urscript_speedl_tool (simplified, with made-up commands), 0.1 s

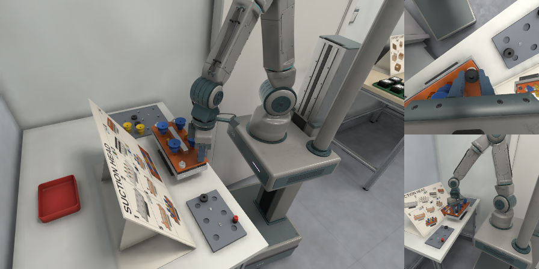R 31 513 531, 0 100 0, -1 0 -100, 26. Base. Camera 621, 4 63 78, 100 -7 0

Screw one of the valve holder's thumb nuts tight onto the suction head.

speedl(in_tool([0.000, 0.000, 0.000, 0.00, 0.01, 2.22]), a=5)
rq_move(255)
set_base([0.000, 0.000, 0.00])
